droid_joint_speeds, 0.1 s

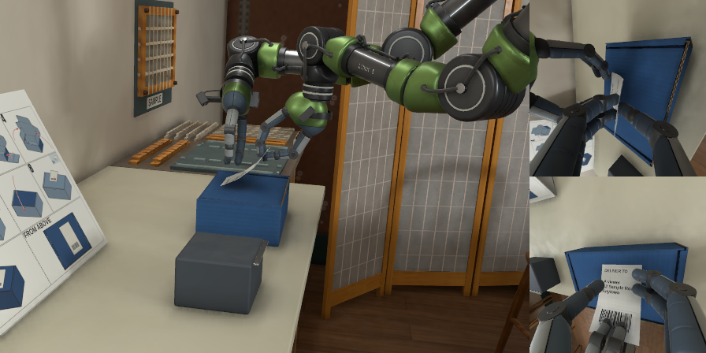R joints 7 38 53 -120 98 -94, 675 -153 934, -1 34 -94, 3 -94 -34, 38, tips 0 -27 145, 12 28 147, -12 27 147. L joints -41 30 73 -1 -101 42, 603 -147 948, 67 1 -75, -75 -2 -67, 0, tips 0 7 144, 12 -5 146, -12 -6 146. Torso joints 688. Base. Camera 446 1099 1209, 12 -96 -24, -99 -14 6

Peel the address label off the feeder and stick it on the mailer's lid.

[0.00, -0.01, 0.02, 0.00, 0.00, 0.01, 0.71, 0.000, 0.000, 0.000, 0.000, 0.000, 0.000, 0.000, 0.000, 0.000, 0.03, 0.03, -0.05, 0.03, -0.02, -0.03, 1.00, 0.000, 0.000, 0.000, 0.000, 0.000, 0.000, 0.000, 0.000, 0.000, 0.000, 0.000, 0.000, 0.00]
